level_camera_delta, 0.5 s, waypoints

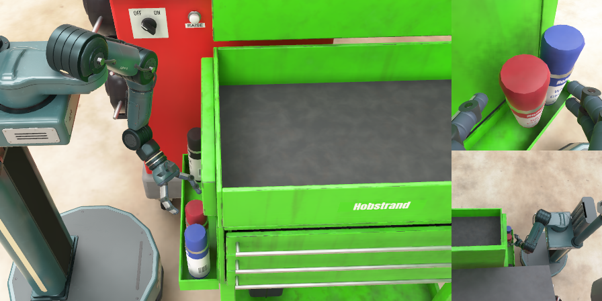R -121 1180 800, 59 57 -57, -69 -1 -73, 78, tips 0 -47 122, 10 46 123, -10 46 123. Camera 1856, -1 77 64, 100 1 0

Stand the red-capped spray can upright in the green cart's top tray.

R523528479500499500501t500499499i500500500m500500500
